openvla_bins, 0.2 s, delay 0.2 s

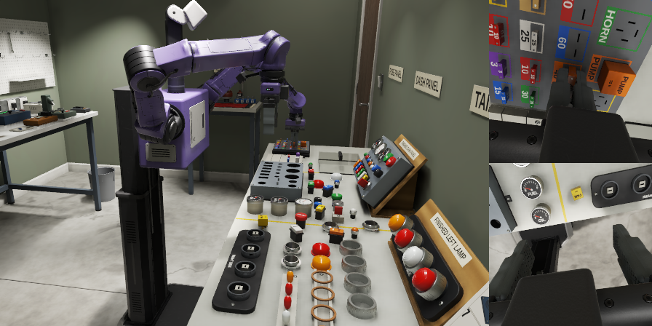R 73 -102 1093, -1 96 29, -17 28 -94, 94. L 250 -98 1963, -1 96 29, 99 6 -16, 8. Base. Camera 520, 1 -96 -29

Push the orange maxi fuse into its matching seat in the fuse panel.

128 128 128 128 128 128 255 128 123 126 128 128 128 59 128 128 128
